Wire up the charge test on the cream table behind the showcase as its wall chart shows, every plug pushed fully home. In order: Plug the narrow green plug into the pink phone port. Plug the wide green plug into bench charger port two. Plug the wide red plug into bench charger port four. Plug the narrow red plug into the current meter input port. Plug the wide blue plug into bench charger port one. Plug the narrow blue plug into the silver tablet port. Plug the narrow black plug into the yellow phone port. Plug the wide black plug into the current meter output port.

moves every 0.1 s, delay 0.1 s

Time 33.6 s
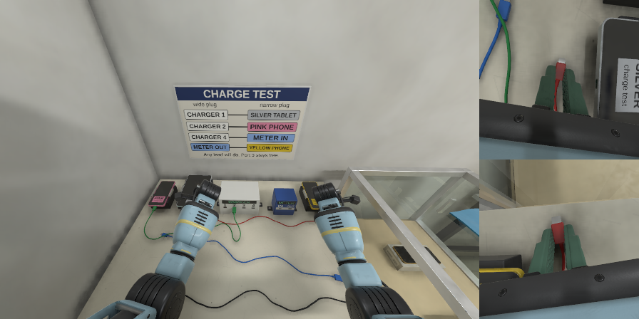C537 R605656354552585508515500401015e578618273 L449655355450586508516500599011e460614276

R481476491500490500500 L504479494500507500500
R472477487500485500500 L506480490500512500500
R467481486500482500500 L507481488500515500500
R465486488500482500500 L508482488500515500500
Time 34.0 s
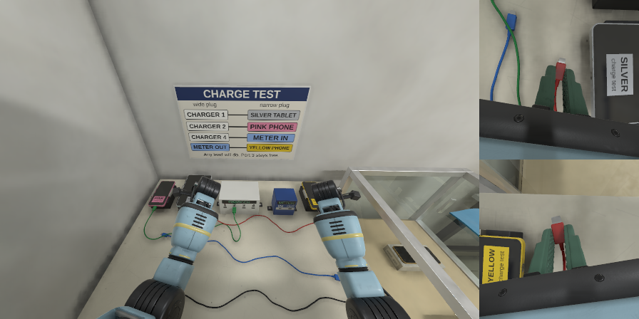C537 R597646350550585516530501404015e577621268 L451647353451586514527499596011e460616272

R464491492499481500500e498507487 L509486489500516500500
R464495496499481500500e499505490 L510491492500516500500
R464498498500481500500e498505491 L510494494500516500500
R463499498500481501500 L509496495500516500500
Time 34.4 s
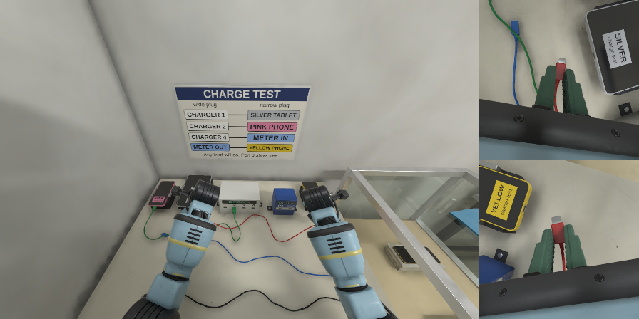C537 R582641346543585529555500417015e576625262 L455640348456586526549499587011e458621265

R463498498500481501500 L509498495500516500500
R463497498500481500500 L510498495500516500500
R463499499500480500500 L510498497500516500500
R463500501500480500500 L510499499500516500500e488504495
